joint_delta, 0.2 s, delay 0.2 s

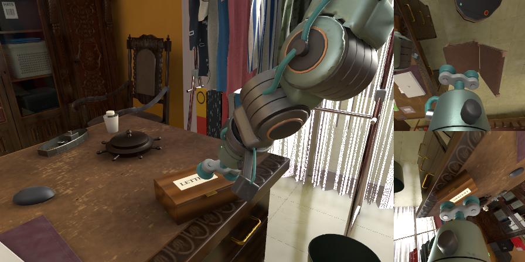R joints 113 -4 -5 92 33 -17 100, 563 -409 850, 3 -61 -79, 94 -25 23, 40. L joints 138 -15 49 75 45 -57 7, 523 -80 1104, 0 0 -100, 0 100 0, 40. Torso joints 675. Camera 797 -45 1103, -44 -82 -37, -88 48 -3

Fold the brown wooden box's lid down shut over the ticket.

done
